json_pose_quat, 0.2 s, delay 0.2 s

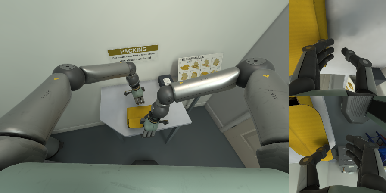R 349 4 947, -5 27 -96, -99 -15 1, 40, tips 0 -30 145, 23 28 147, 0 28 147, -23 28 147. L 601 44 891, -1 -18 -98, 99 13 -3, 18, tips 0 19 145, 23 -18 147, 0 -17 146, -23 -17 147. Base. Head 1 53. Camera 131 1 1564, 60 1 -80, 2 -100 0
{"right": {"position": [0.349, 0.004, 0.947], "rotation": [0.087, -0.749, 0.648, 0.107], "gripper": 0.040, "thumb": [0.000, -0.030, 0.145], "index": [0.023, 0.028, 0.147], "middle": [0.000, 0.028, 0.147], "ring": [-0.023, 0.028, 0.147]}, "left": {"position": [0.601, 0.044, 0.891], "rotation": [0.056, 0.654, 0.751, -0.071], "gripper": 0.018, "thumb": [0.000, 0.019, 0.145], "index": [0.023, -0.018, 0.147], "middle": [0.000, -0.017, 0.146], "ring": [-0.023, -0.017, 0.147]}, "base": [0.000, 0.000, 0.000], "head": [0.021, 0.920]}

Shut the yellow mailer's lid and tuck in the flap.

{"right": {"position": [0.331, -0.001, 0.958], "rotation": [0.045, -0.744, 0.651, 0.144], "middle": [0.000, 0.028, 0.146], "ring": [-0.023, 0.028, 0.146]}, "left": {"thumb": [0.000, 0.018, 0.145], "index": [0.023, -0.017, 0.147]}}
